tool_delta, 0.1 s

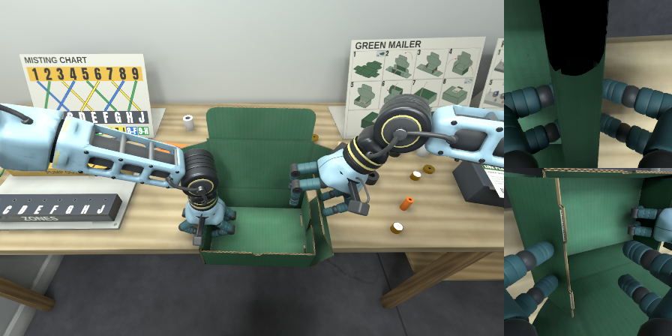R 112 411 277, -44 90 2, -90 -44 3, 59, tips 19 -37 120, 19 38 120, -19 38 120, -19 -38 120. L -106 559 290, -4 100 1, -100 -4 4, 13, tips 19 14 109, 19 -15 109, -19 -15 109, -19 15 109. Base. Head 0 48. Camera 560, 0 75 66, 100 0 0

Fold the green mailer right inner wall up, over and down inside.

R499435473490500500500t500499500i500500500m500500500r500500500 L500501506499500500498t500500500i500503499m500502499r500500500 B500500500 E500499
